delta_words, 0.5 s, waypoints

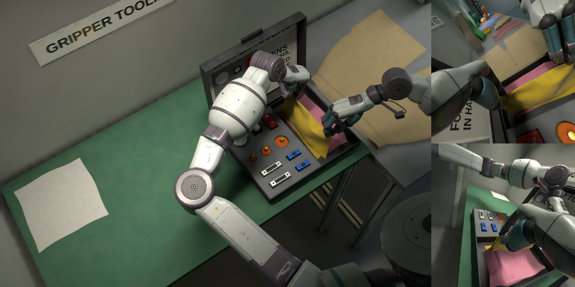R 332 1376 812, -29 94 -20, -95 -30 -3, 0, tips 23 61 149, 30 75 154, 6 59 152. L 215 1378 966, -1 100 0, -83 -1 -55, 0, tips 19 -46 154, 26 -63 155, 5 -59 154. Base. Camera 1490, -4 87 49, 100 4 0

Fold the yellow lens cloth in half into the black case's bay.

R right 9 down 8 away 6 tipaway 1 tipright 1t501511495i499491496m500497499 L right 6 down 7 away 3t505474491i503518493m501506497 B500500500
